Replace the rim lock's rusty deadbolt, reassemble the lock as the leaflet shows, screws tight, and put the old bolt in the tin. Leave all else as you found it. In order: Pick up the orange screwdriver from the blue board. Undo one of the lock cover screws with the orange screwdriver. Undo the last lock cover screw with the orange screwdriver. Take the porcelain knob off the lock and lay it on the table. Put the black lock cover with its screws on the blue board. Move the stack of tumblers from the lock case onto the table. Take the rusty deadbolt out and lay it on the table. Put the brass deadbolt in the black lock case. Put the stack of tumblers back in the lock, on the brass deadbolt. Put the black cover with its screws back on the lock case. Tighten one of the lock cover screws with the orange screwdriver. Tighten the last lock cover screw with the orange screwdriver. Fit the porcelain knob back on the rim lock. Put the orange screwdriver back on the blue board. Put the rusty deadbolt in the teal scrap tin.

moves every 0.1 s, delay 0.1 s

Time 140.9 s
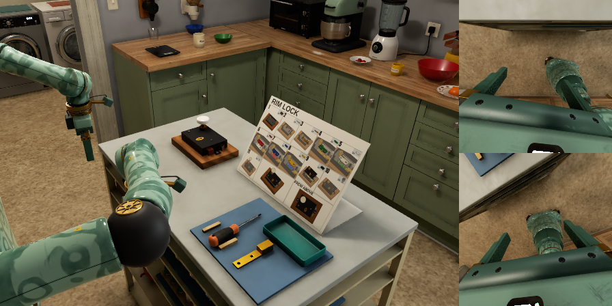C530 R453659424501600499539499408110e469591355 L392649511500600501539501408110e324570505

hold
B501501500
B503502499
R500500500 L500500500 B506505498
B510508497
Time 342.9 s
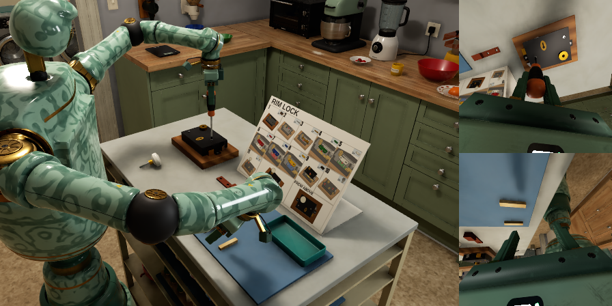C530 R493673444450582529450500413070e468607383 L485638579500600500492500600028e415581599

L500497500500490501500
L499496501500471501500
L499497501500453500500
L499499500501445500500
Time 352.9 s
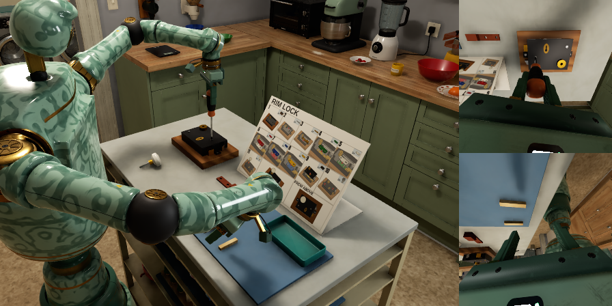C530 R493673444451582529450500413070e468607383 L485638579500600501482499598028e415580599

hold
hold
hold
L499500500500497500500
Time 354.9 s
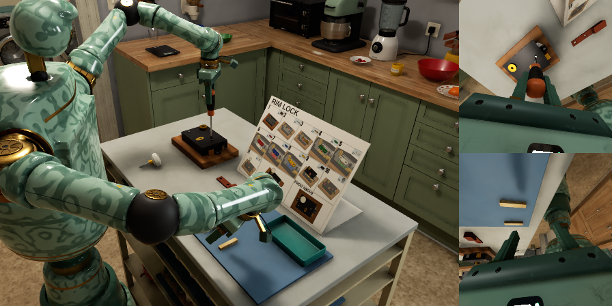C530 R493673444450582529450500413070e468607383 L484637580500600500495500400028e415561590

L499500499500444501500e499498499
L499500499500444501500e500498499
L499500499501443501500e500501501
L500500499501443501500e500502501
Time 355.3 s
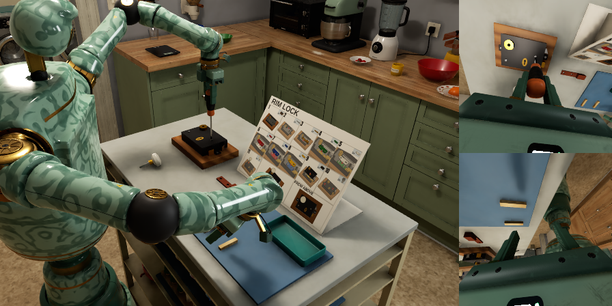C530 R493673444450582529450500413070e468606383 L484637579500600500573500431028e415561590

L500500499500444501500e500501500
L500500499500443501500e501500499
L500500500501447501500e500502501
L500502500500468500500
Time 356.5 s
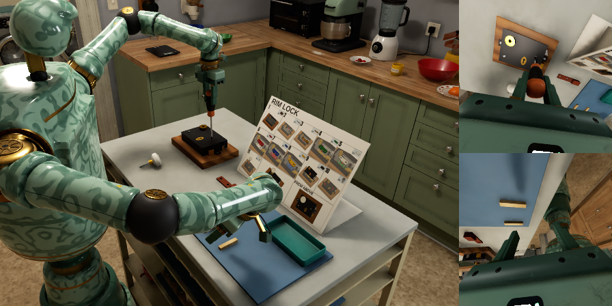C530 R492673444450582529450500413070e468607383 L484638579501600500550500414028e414572596

L499503502500559501500
L499503502500559501500
L499503502500558500500
L499503502500559500500e500514505
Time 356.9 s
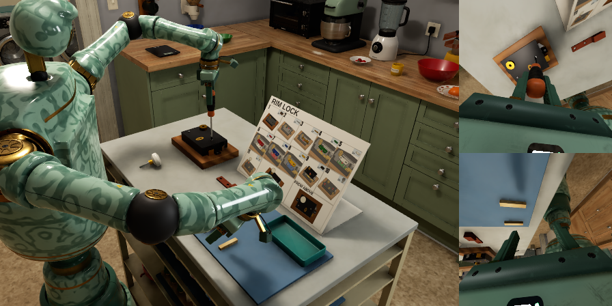C530 R493673444450582529450500413070e468607383 L484638580500600500466500406028e414576598

L500503502500559500500
L501503501500558500500
L501503501500559500500
L501503500500559500500e501503500
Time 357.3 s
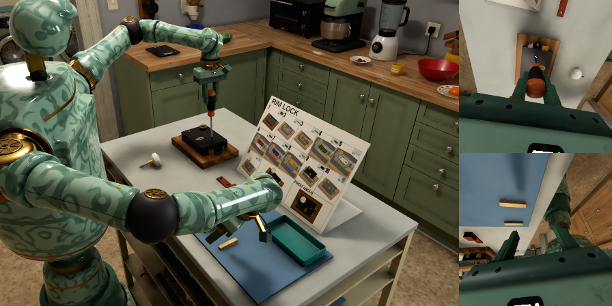C530 R493673444450582529450500413070e468606383 L484638580500600500406500466028e415580599

L500503500500559499500
L500503500500558499500e500500500
L501503500500558500500
L501503499500559500500e501498499
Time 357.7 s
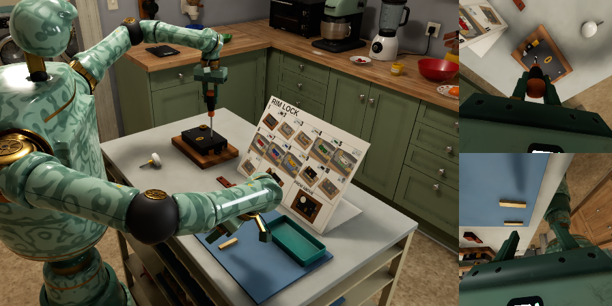C530 R492673444451582529450500413070e468607383 L485638580500600500414500550028e415580599

L500503499500559500500
L500503499499559499500e499502501
L500503500499555500500
L500503499499534500500
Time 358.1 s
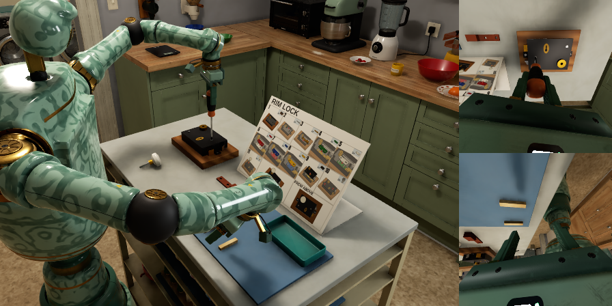C530 R492673444450582529450500413070e468607383 L485638579500600500482500598028e415580599

hold
L499503500500503500500e498497500
Le498497500
hold
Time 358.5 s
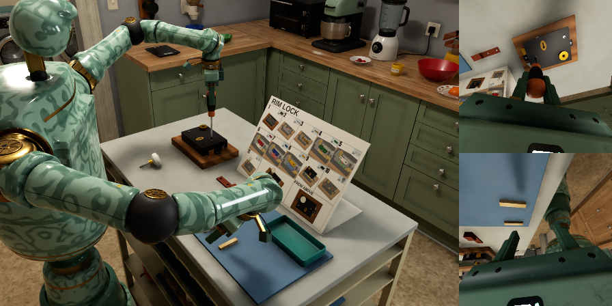C530 R492673444451582529450500413070e468606383 L485638579500600501492499600028e415579599

L500503500500500500500
L500500500500497500500
L500497501500490500500
L500497501500471500500
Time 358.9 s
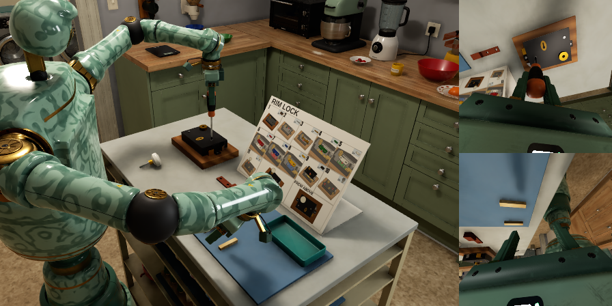C530 R493673444450582529450500413070e468607383 L485638579500600500485500599028e415579598

L499498501500452500500
L499499501501445500500e499491497
L499499501501444500500
L499499501500443500500
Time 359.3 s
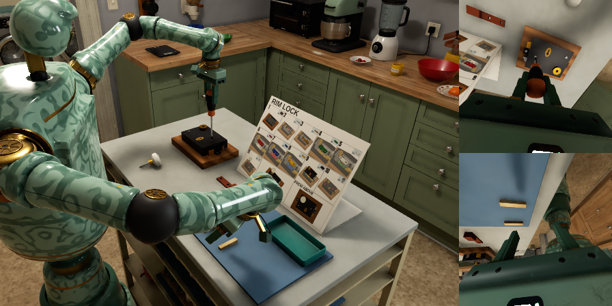C530 R493673444450582529450500413070e468607383 L485638580500600500419500559028e415575597

L498499501501444500500
L498499500501444501500e500488495
L498499500501444501500
L498500500501444501500
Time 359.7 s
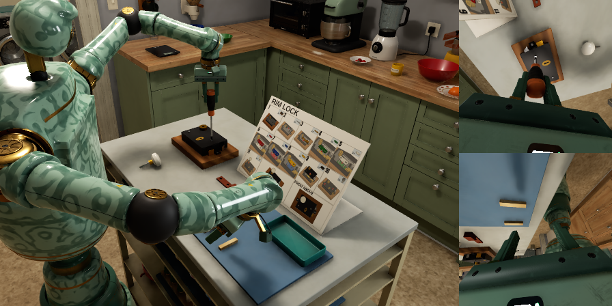C530 R493673444450582529450500413070e468606383 L484638580500600500403500478028e415569595

L498500500500443500500
L498499500501443501500
L498499500501444501500e503486490
L499499499501444501500e501492494
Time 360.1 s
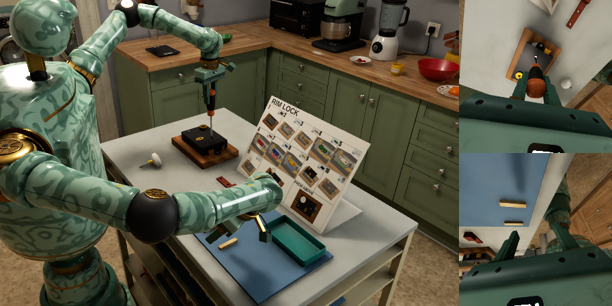C530 R493673444450582529450500413070e468607383 L484638580500600500454500411028e415562591

L498500499501444501500e500497498
L499500499500444501500e501499499
L499500499500443501500e501501500
L499500498500444501500e501500499
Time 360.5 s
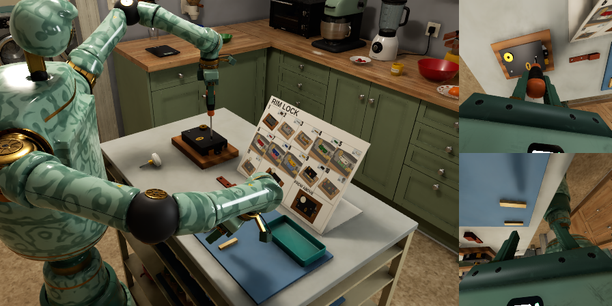C530 R493673444450582529450500413070e468607383 L484638579500600500538500407028e415561590

L499500498500444501500e501499499
L499500499501444501500e501502501
L500499499501444501500e501502501
L500500500500443501500e501500499
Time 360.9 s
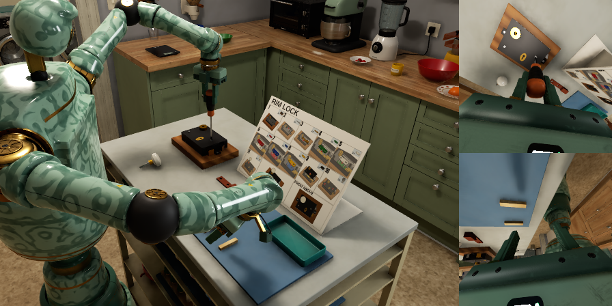C530 R493673444450582529450500413070e468607383 L484638579500600500595500468028e415562590

L501500500500448501500e502498497
L500503500501467501500
L499505499
L498504500500499500500
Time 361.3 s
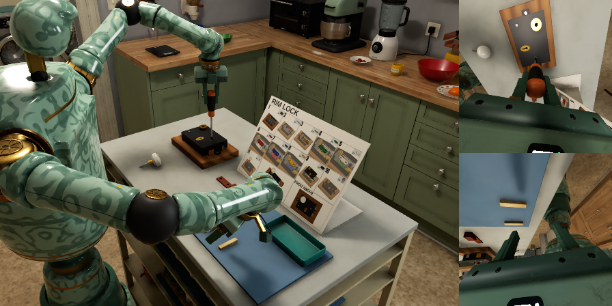C530 R493673444450582529450500413070e468607383 L484638579500600501598500518028e416561589

hold
hold
hold
L499503500500518501500
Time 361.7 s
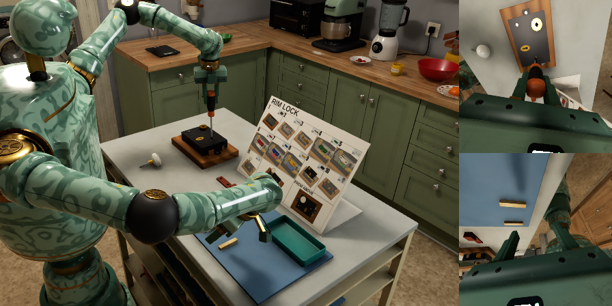C530 R493673444450582529450500413070e468607383 L484638579500600500598500518028e416561589

L498503500500535501500
L498503501499542501500
L498503501499543501500
L498503501499542500500e497517511
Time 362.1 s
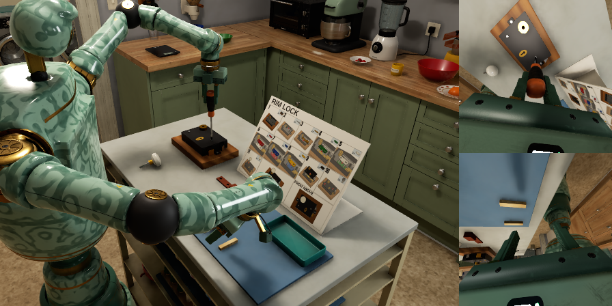C530 R493673444450582529450500413070e468607383 L484638579500600501592500462028e415565593

L497503501499542500500
L498503502499543501500
L498503501500543501500
L498503501500543501500
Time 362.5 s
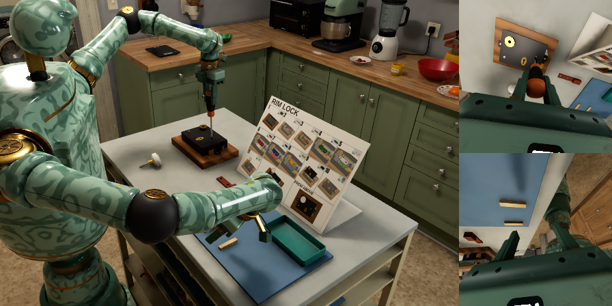C530 R493673444450582529450500413070e468607383 L484638579500600500552500415028e414571596

L498503502500543501500e499514506
L499503502500542501500
L499503502500543501500
L499503502500543500500
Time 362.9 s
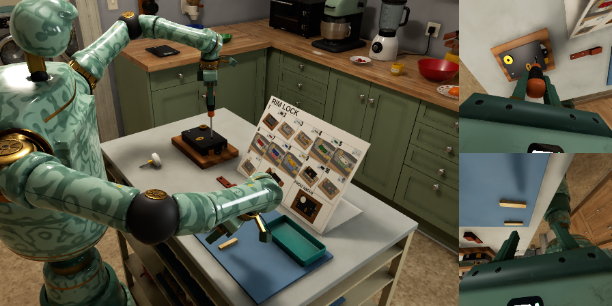C530 R493673444450582529450500413070e468607383 L484638579500600500492500400028e414575598

L499503502500542500500
L500503502500542501500
L500503502500543501500e501511503
L500503501501543500500
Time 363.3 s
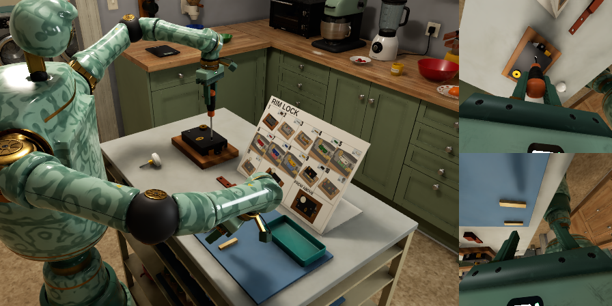C530 R493673444450582529450500413070e468607383 L484638580500600500434499424028e414579599

L499503501501543500500
L500503501500543500500e499502501
L500503502500543500500
L500503501500542500500e499499500
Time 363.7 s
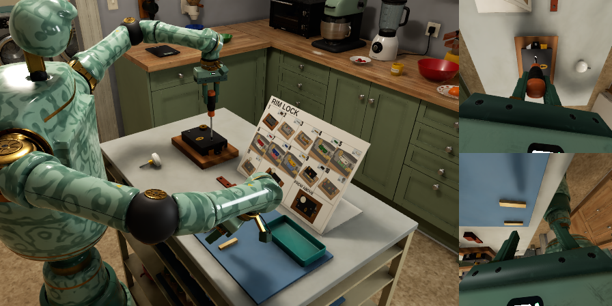C530 R493673444450582529450500413070e468606383 L484638580500600500402500478028e415580599

L500503501500542500500
L501503500501543500500e501499499
L501503500500544500500
L500503500500544500500
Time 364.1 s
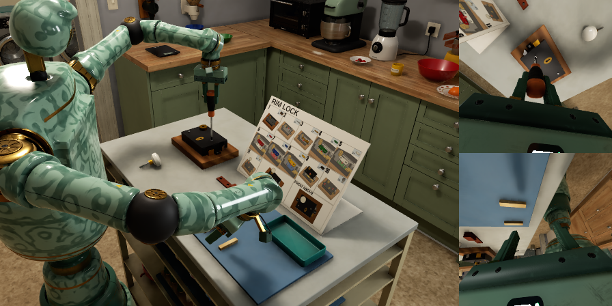C530 R493673444450582529450500413070e468607383 L485638580500600500408500539028e415580599

L500503500500541500500e499499500
L500503500500532500500
L500503500500522500500
L500503500500518500500
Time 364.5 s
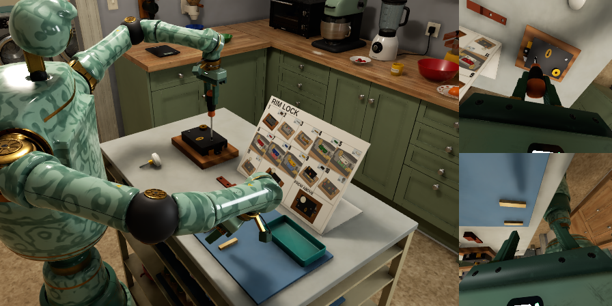C530 R493673444450582529450500413070e468607383 L485638580499600500434499575028e415580599

L500500501500496500500
hold
hold
hold
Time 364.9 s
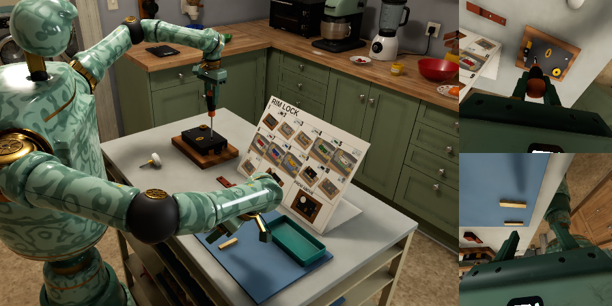C530 R493673444450582529450500413070e468607383 L485638580499600500431499573028e415579598

hold
L500495500
L500490499
L499485493501502500500
L498482485500504500500
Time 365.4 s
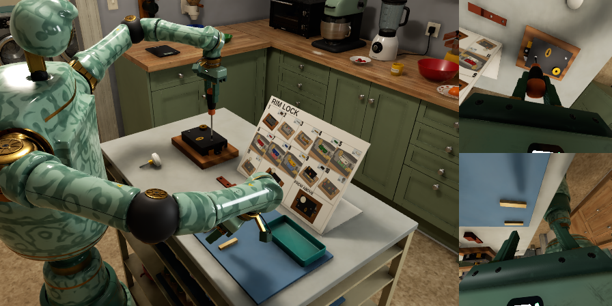C530 R493673444450582529450500413070e468606383 L485635579499600501432499573028e415577598

L497485472500507500500
L497490463500509500500e509493493
L497493462500510500500
L497495467499510500500
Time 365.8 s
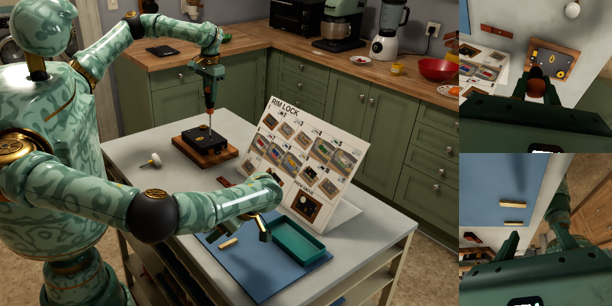C530 R493673444450582529450500413070e468606383 L484630564500600501442499581028e419574595

L497495477499508499500
L498496487499505500500
L499498494
hold
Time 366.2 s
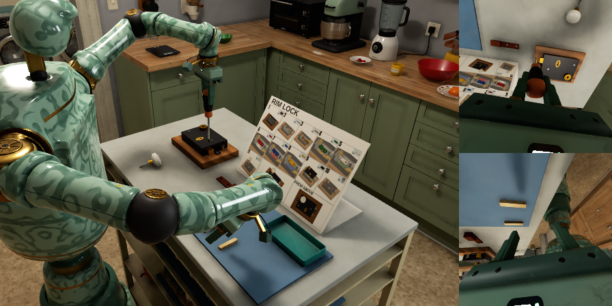C530 R493673444450582529450500413070e468606383 L484629558500600500449500586028e421572593

L499500499500500499500
hold
L499499500
hold
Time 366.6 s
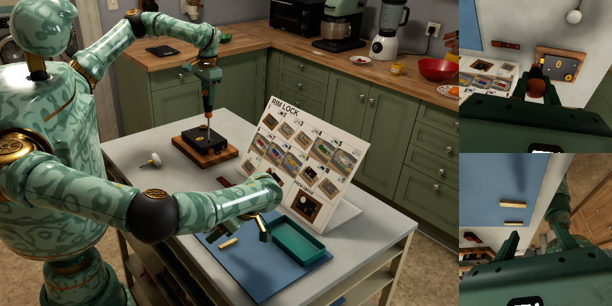C530 R493673444450582529450500413070e468606383 L483629557501600500449500586028e420572593

B500500505
B500501515
B500502525
B500503535
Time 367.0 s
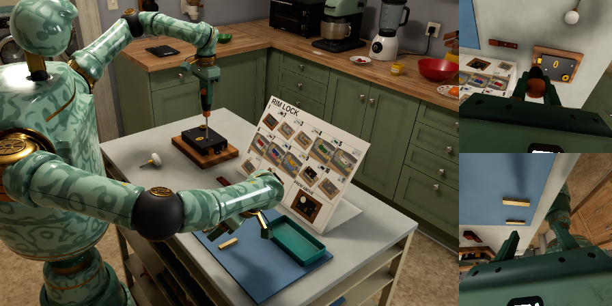C530 R494673449449582527454500411070e471606387 L480629562500600500445500584028e415572595

B500504545
B500505554
B500506560
B500506567
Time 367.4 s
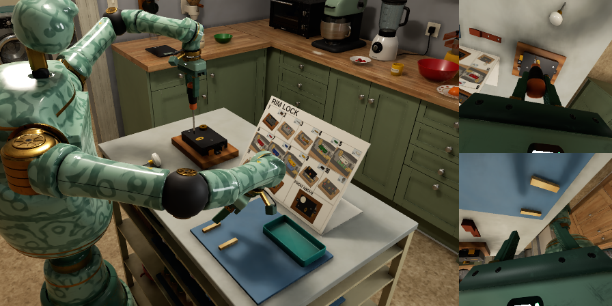C530 R495673470446582518468500405070e483606405 L463629579500600500433500574028e394572602

B500506572
B500506575
B500507578
B500507580
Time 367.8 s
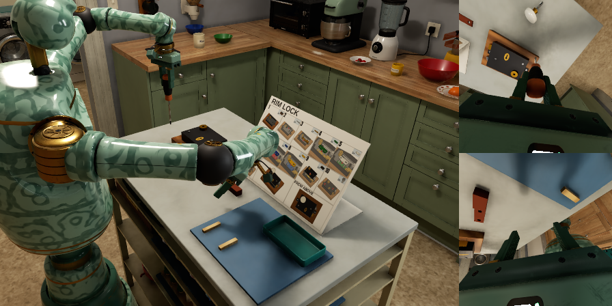C530 R491673500443582505491500400070e494606434 L435629599500600500418500557028e363572605

B499507578
B499507575
B500506573
B500506568
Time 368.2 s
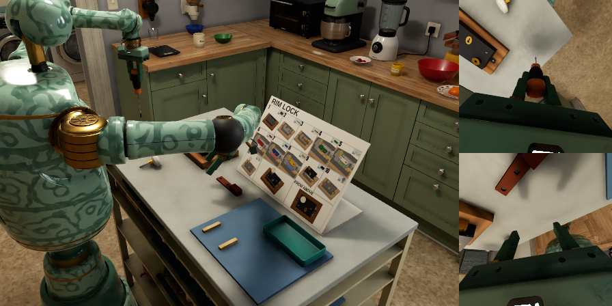C530 R480673528443582492514500401070e498606465 L403629612501600500407500536028e331572601

B500506562
B500505554
B500504546
B500503537
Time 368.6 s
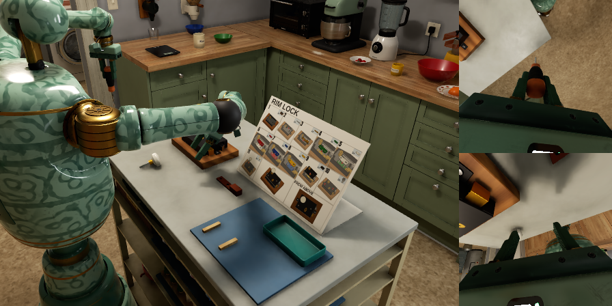C530 R468673547445582482531500405070e497606488 L378629617500600500402500520028e309572594

B500502527
B500501516
hold
hold
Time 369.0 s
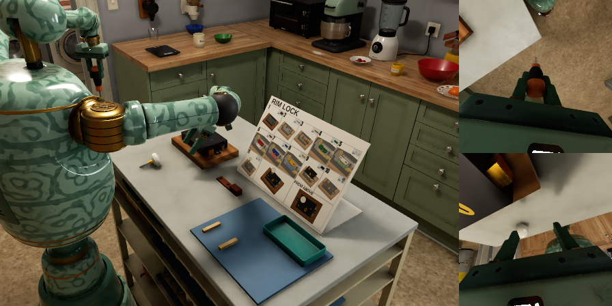C530 R464673553447582479536500407070e496606495 L370629617500600500401500514028e302572590

hold
hold
hold
R494501501
